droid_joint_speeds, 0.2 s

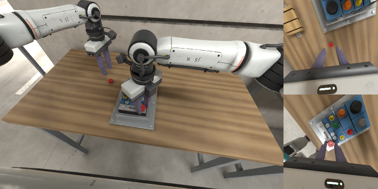R joints 88 9 -88 97 -92 92 40, 393 28 87, 1 0 -100, 74 -67 0, 31. L joints 95 26 -101 55 -81 85 -75, 608 236 90, 0 -1 -100, -97 23 0, 43. Torso joints 373. Base. Head 5 52. Camera 145 7 485, 62 6 -78, 10 -100 0

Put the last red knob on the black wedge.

[0.03, -0.01, -0.03, -0.01, 0.01, 0.00, -1.90, 0.85, 0.00, 0.00, 0.00, 0.00, 0.00, 0.00, 0.00, 0.66, 0.000, 0.000, 0.000, 0.00, 0.00, 0.00]
